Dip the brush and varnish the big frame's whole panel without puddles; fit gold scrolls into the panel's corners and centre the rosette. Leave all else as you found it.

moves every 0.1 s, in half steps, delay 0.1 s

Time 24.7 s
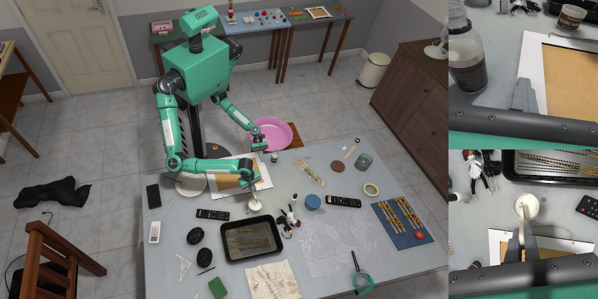C553 R535833430523597495412518457006e434799454 L561882512520541411402501478000e486835623

hold
R502498501
hold
R502498501
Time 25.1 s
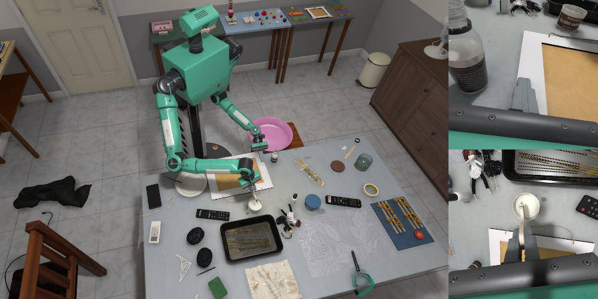C553 R535832430523597495412518457006e434799454 L561882512520541411402501478000e486835623

R502498501
R504498508
R510496537503502499500
R520494572507506498500
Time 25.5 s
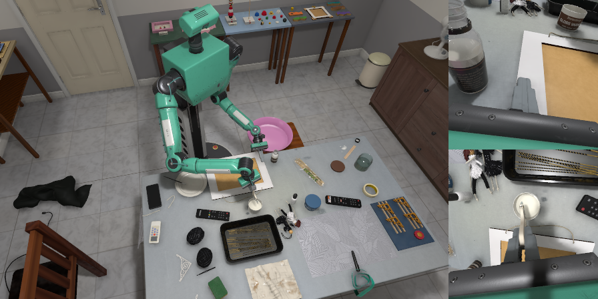C553 R535832433523597495411519458006e434799455 L561882512520541411402501478000e486835623

R526492598510510497500
R529492607510512497500
R528494611510510495500
R526494608510510495500e524534540
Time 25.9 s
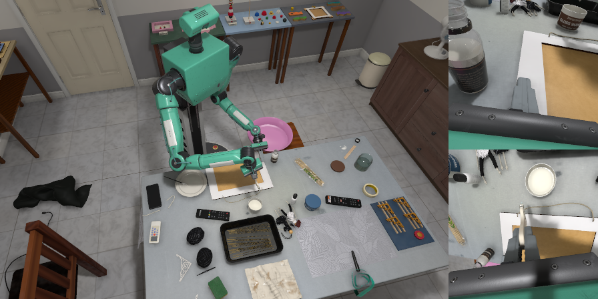C553 R541830454526597499409524466006e438805460 L561882512520541411402501478000e486835623

R525506601510510495500
R521522592510510495500
R515556573510510495500
R512578553510510495500
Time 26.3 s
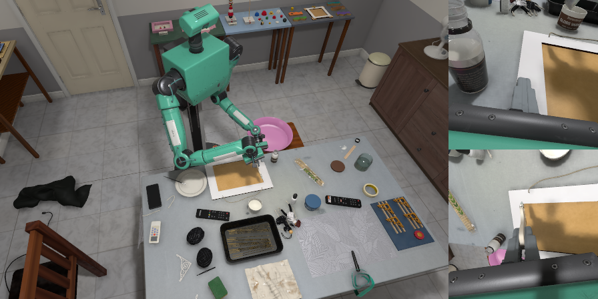C553 R545835473529595504408530474006e440812469 L561882512520541411402501478000e486835623

R506576532508508496500
R504554520503506497500
R503528510
hold
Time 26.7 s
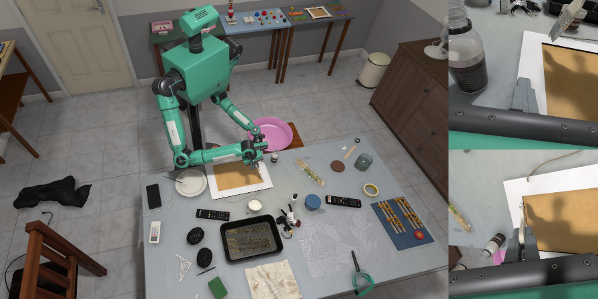C553 R545847478532595506408532480006e438817475 L561882512520541411402501478000e486835623

hold
hold
hold
R500500500
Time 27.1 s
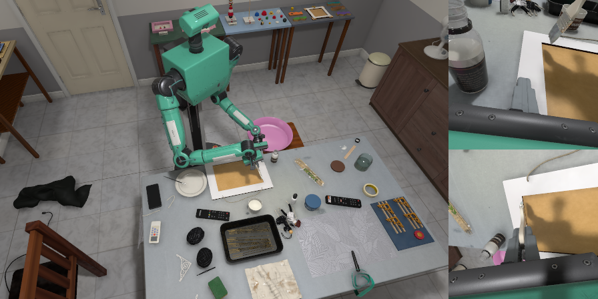C553 R545847478532595506408532480006e438817474 L561882512520541411402501478000e486835623

R501500498
hold
hold
hold
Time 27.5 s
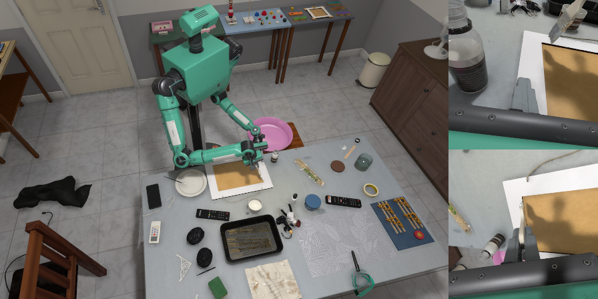C553 R545847477532595506408532480006e438817474 L561882512520541411402501478000e486835623

R502512501
R503524499502502501500
R501530498
R499530497500502500500
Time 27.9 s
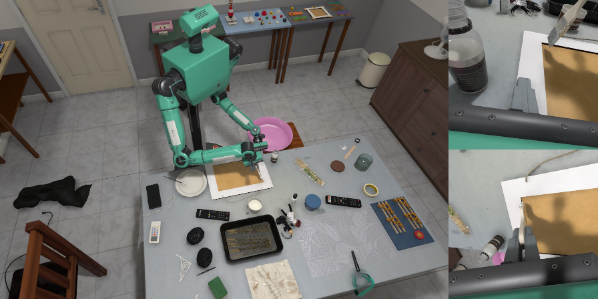C553 R545851477532595507407532481006e437818475 L561882512520541411402501478000e486835623

R492524497
R486516497
R486508497
R490504499
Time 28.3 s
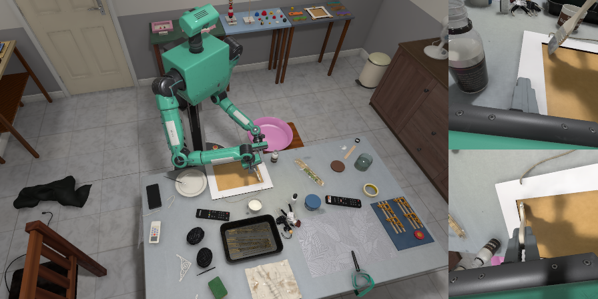C553 R543855476532595506407532481006e434819476 L561882512520541411402501478000e486835623

R494502500
hold
R502500501
hold
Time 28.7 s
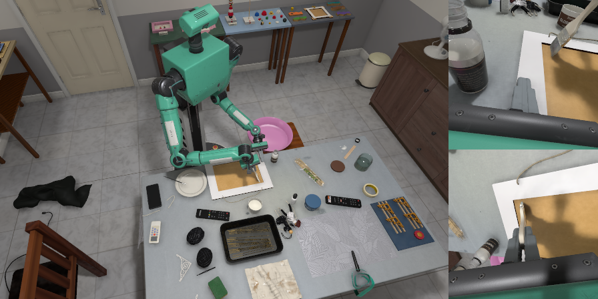C553 R542855476532595506407533481006e433819476 L561882512520541411402501478000e486835623

hold
hold
R502504501
R502508501
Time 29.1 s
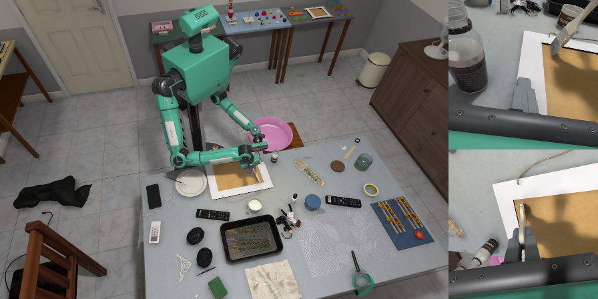C553 R542855476532595506407532481006e433819476 L561882512520541411402501478000e486835623

hold
hold
R502506501
R502510501
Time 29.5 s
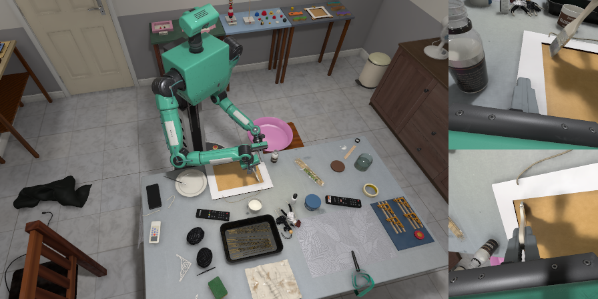C553 R542856476532595506407533481006e433819476 L561882512520541411402501478000e486835623

hold
hold
hold
R483510494
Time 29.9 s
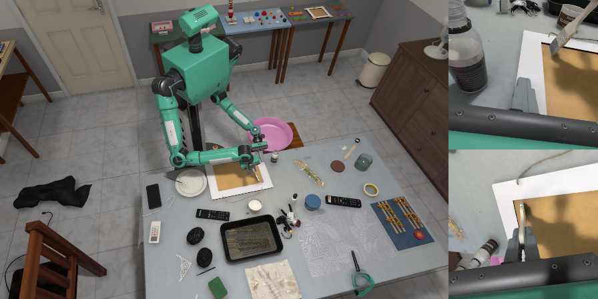C553 R542856476532594506408533481006e433819476 L561882512520541411402501478000e486835623

R463512492
R441510486
R429510486
R425508485
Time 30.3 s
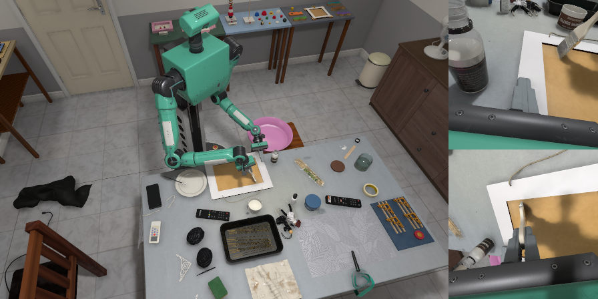C553 R532856474535593506409536481006e422819474 L561882512520541411402501478000e486835623

R427508486
R427508486e441494495
R429508486e440492496
R427508486
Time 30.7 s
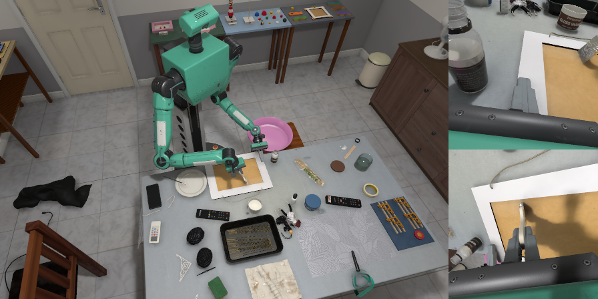C553 R518857471535593506409536481006e407818473 L561882512520541411402501478000e486835623

R427508486
R427508484
R427508484
R427508486
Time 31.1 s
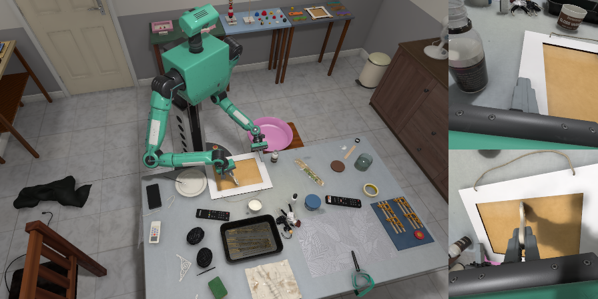C553 R504857468535593506409536481006e392814472 L561882512520541411402501478000e486835623

R427508486
R427508486
R427508486
R427508486
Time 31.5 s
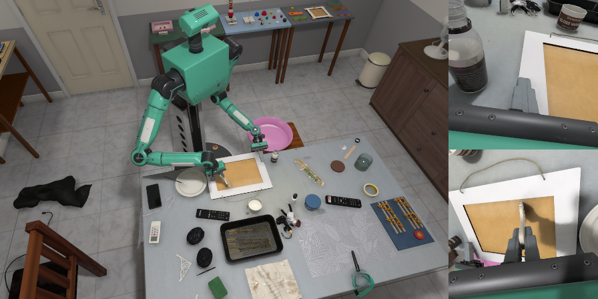C553 R489857465535593506409536481006e378807472 L561882512520541411402501478000e486835623

R429508484
R439508488
R453506490
R472508495
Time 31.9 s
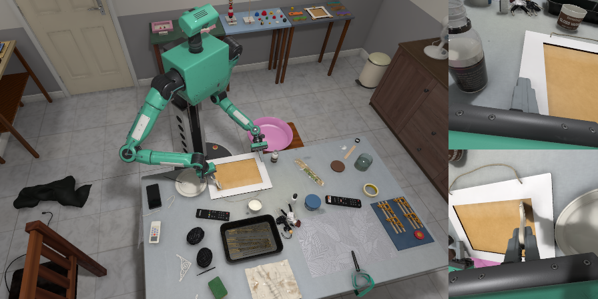C553 R477857463535593506409536481006e367798472 L561882512520541411402501478000e486835623

hold
R496508499
hold
R498506499501500511500
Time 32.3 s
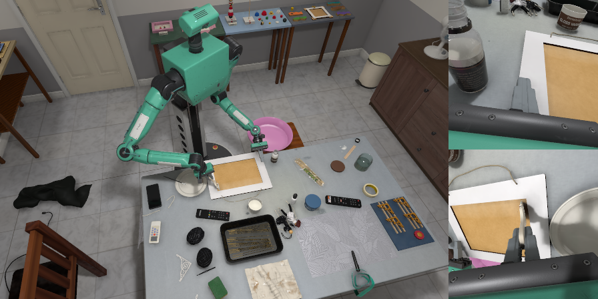C553 R476857463535593506409536480006e365798472 L561882512520541411402501478000e486835623

R506504502499502516500
R516504503498502525500 L496536507
R528502505495500534500
R536502506495500540500
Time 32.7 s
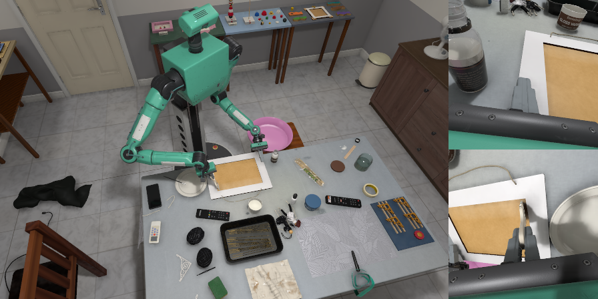C553 R479855463523597504405524480006e374802469 L561882512520541411402501478000e486835623

R540506507493502544500
R542508508494502542500
R542512508494500542500e617522479
R540516507495500540500e615504472
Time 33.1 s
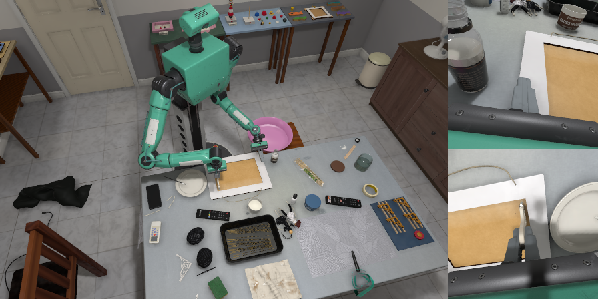C553 R488854465495600498402494481006e399810465 L561882512520541411402501478000e486835623

R540518507495500540500e611494472
R538520507493500538500e607490477
R541520510495500526500e589486482
R545518511497502514500e568482485
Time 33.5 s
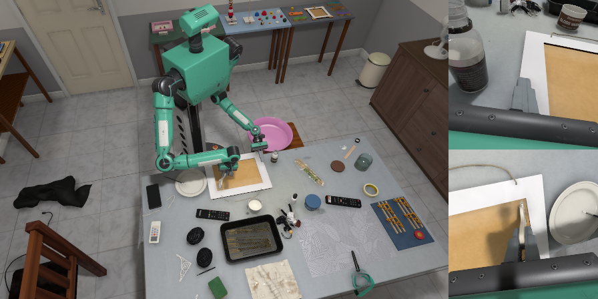C553 R496856467469595493407468482006e421807460 L561882512520541411402501478000e486835623

R556514515501500503500e563476483
R571510516e561470481
R576508518e561466481
R578508518e563462483
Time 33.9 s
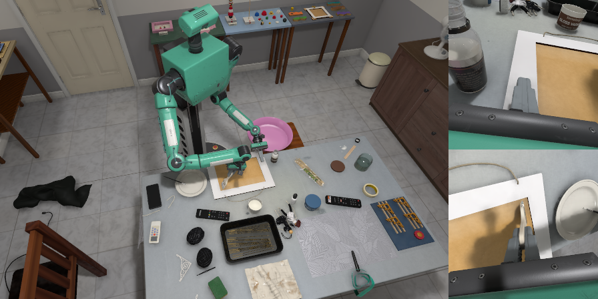C553 R507857469464593492409463483006e437801456 L561882512520541411402501478000e485835623

R576508520e563460488
R576510520e561472500
R576510518e557488513
R576508520
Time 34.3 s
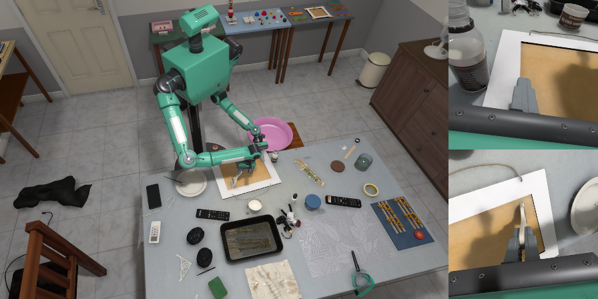C553 R522857472464593492409463483006e452794457 L562882512521541411403502477000e485835623

R574508519
R575508517
R576508518
R576510518
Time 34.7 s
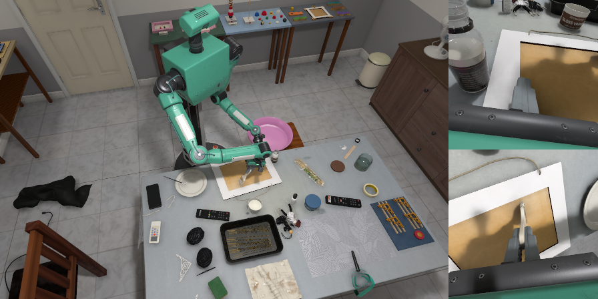C553 R535857475463593493409463483006e465793463 L562882512522541412403502477000e485835623

R576510518
R575508515
R577508516
R577508516
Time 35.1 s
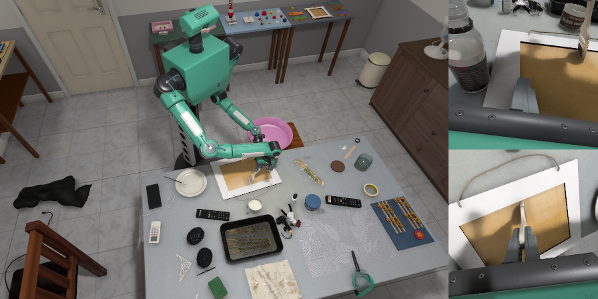C553 R550857477463593493409463483006e479790471 L562882512522541412403502477000e485835623

R575510517
R573510514
R566508512
R554508508
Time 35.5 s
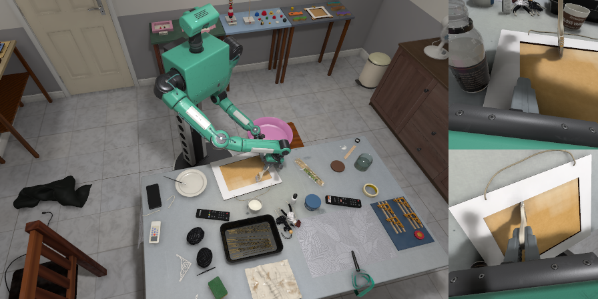C553 R563856480464593493409463483006e492784483 L562882512521541411403502477000e485835623

R531510508
hold
hold
hold
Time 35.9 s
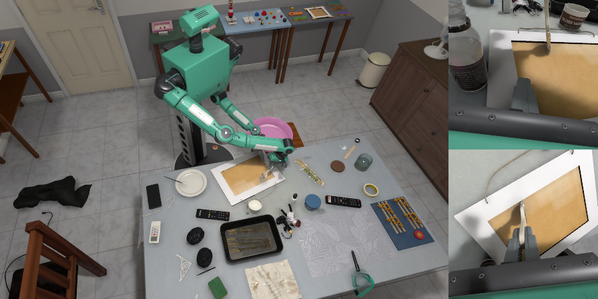C553 R566856480465593492409464483006e496783487 L562882513521541412403502477000e485835623

R502496505
R495480502505502491500 L489532502
R474456485504504489500 L489522502
R456436468503504486500 L489508502
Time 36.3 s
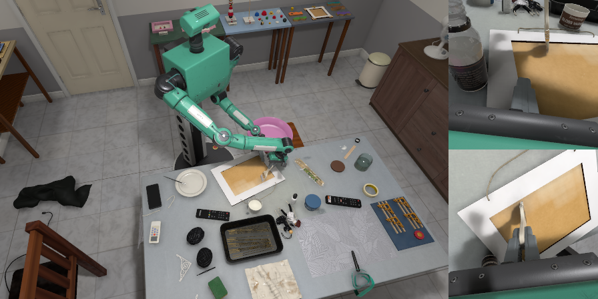C553 R565852480470595494406469483006e489784479 L562882513521542412403502477000e485835623

R443424457503506484500 L489484502
R440420454504508482500 L490456503
R438420453505508480500e407498426 L480432497e481494506
R436426453505508480500 L462430493500502500500e480492514
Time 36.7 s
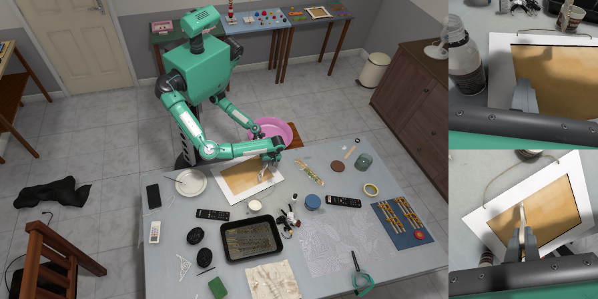C553 R553836470483599497402483487006e470784459 L559875512519545413402500479000e481834623

R429444448502506482500 L453448488496512492500
R425464443502506482500 L455472484490524486500
R419484439502508482500 L462490483487530483500
R418496438502508482500 L465496484487532481500
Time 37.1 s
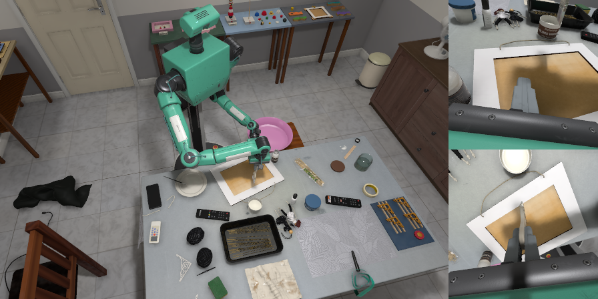C553 R538828458497600499400497492006e447784448 L550868509510539409401508492000e485834631

R414500437500506481500 L463496483487534481500
R412502436500506481500 L463496485486534478500
R412502436500506481500 L465496486486532478500e559504514
R414502437500508481500 L465494484489532477500e548504502
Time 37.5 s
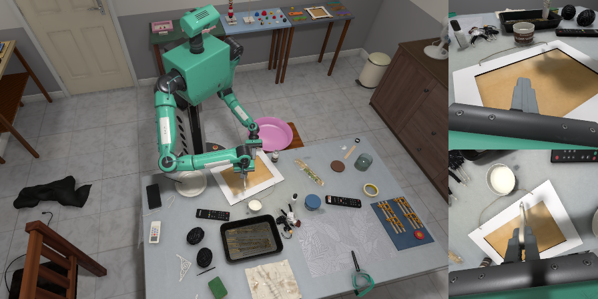C553 R520828444511599499401511496006e421784443 L543867505494531405404523514000e499835637

R414502437500508481500 L463496483489532477500e544504494
R414504437502506482500 L465496484489532475500e543504491
R415504439502506482500 L465496484489532475500e538504488
R420504443500506481500 L465492484490530473500
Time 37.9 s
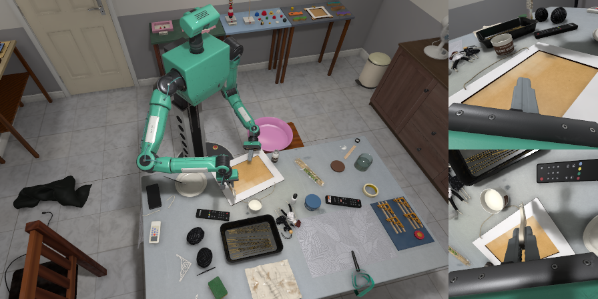C553 R502829431525597500403525501006e396779443 L536866501477527406415541533000e507836635

R437504455499506485500 L465494484492530474500
R459502471499504491500 L465494484493530472500
R481500487 L467494485493528472500
L467494486495528473500
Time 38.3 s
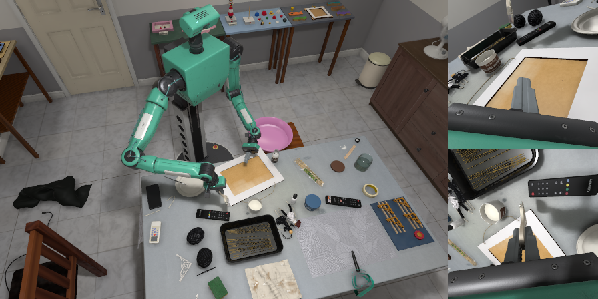C553 R492830423532595498405532504006e384775446 L528865498463528411433558546000e514836632

R499498502500500500500 L465494484495528471500
L465494484493528470540
L465494486493528470540
L465494486496526469540e522498472
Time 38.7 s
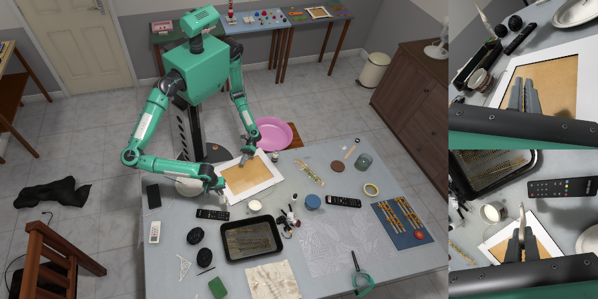C553 R492830423532595498405532504006e383775446 L521864494453533419457572554025e521836628

R501498503 L465492486496524469540
L463492483496524469540
L465494486496526467535
L465492486496524467500
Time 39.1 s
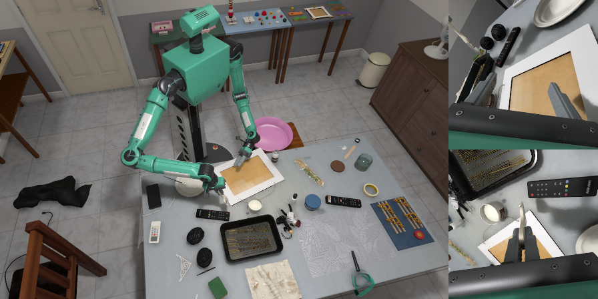C553 R492830423532595498405532504006e384775446 L514863490448543427486580558100e525836622

L465492486496524467500
L463492485496522467500
L465492484496522467500e510498463
L465492486497522465500
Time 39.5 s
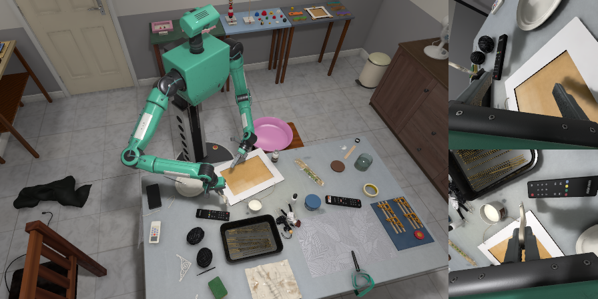C553 R492830423532595498405532504006e384775446 L506862486448554434515582556100e529835616

L463492485497522465500
L463490485497520465500
L463492485499520466500
L465492486500518464500
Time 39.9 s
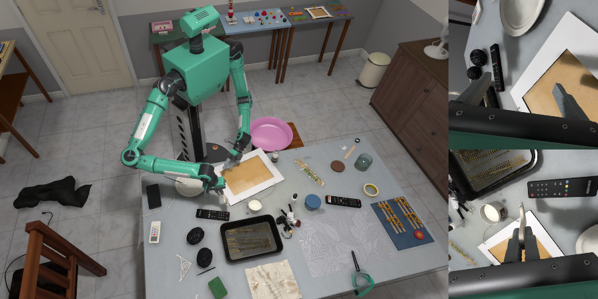C553 R492830423532595498405532504006e384775446 L498861483454566441543575550100e531834608

L463492485500518464500e495494454
L462492487500518464500e490494454
L462492487500518464500
L466494488499516466500
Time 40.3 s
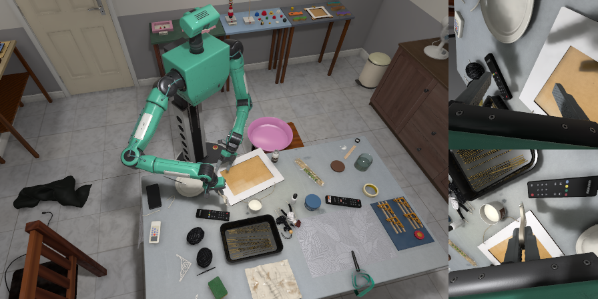C553 R492830423532595498405532504006e384775446 L491859479466577446567560543100e530833599

L472494490499514472500
L481496494500510481500
L490496499499504489500
hold
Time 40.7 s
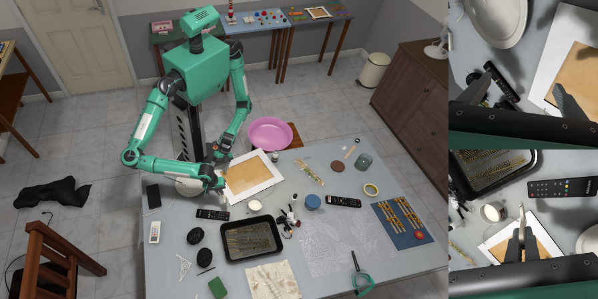C553 R492830423532595499405532504006e384775446 L486859477474581448579549538100e529831593

hold
hold
hold
hold
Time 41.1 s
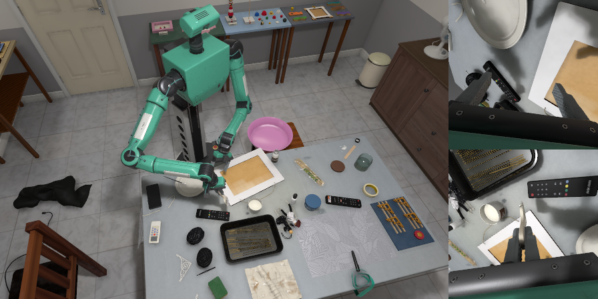C553 R492830423532595498405532504006e384775446 L486859478474581448579549538100e529832593

R499496504
R498496506 L499500504
hold
hold
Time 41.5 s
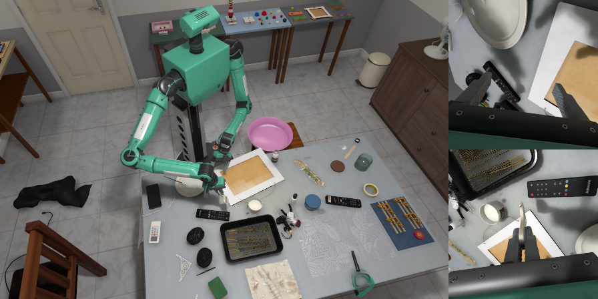C553 R492830424532595498405532504006e383775446 L486859478474581448579549538100e529832593

hold
B499504504
B496514515
B492529529
